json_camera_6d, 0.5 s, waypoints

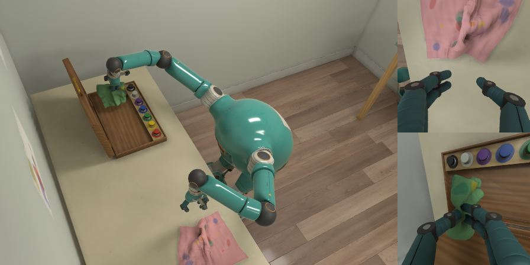R -449 -242 1889, -24 30 92, 41 89 -18, 0, tips 0 -12 146, 12 4 147, -12 4 147. L -21 322 1574, -7 62 78, -89 32 -33, 46, tips 0 32 146, 12 -30 147, -12 -31 147. Base. Camera 1554, 8 -62 -78
{"right": {"position": [-0.449, -0.242, 1.889], "rotation": [0.880, -0.335, 0.338, 0.410, 0.894, -0.179], "gripper": 0.000, "thumb": [0.000, -0.012, 0.146], "index": [0.012, 0.004, 0.147], "middle": [-0.012, 0.004, 0.147]}, "left": {"position": [-0.021, 0.322, 1.574], "rotation": [0.457, 0.714, -0.531, -0.887, 0.320, -0.333], "gripper": 0.046, "thumb": [0.000, 0.032, 0.146], "index": [0.012, -0.030, 0.147], "middle": [-0.012, -0.031, 0.147]}, "base": [0.000, 0.000, 0.000]}

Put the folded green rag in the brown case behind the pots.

{"right": {"position": [-0.493, -0.284, 1.956], "rotation": [0.880, -0.329, 0.342, 0.369, 0.928, -0.055], "gripper": 0.000, "thumb": [0.000, -0.005, 0.143], "index": [0.012, -0.002, 0.145], "middle": [-0.012, -0.001, 0.145]}, "left": {"position": [-0.021, 0.322, 1.574], "rotation": [0.457, 0.714, -0.531, -0.887, 0.320, -0.333], "gripper": 0.046, "thumb": [0.000, 0.032, 0.146], "index": [0.012, -0.031, 0.147], "middle": [-0.012, -0.031, 0.147]}, "base": [0.000, 0.000, 0.000]}
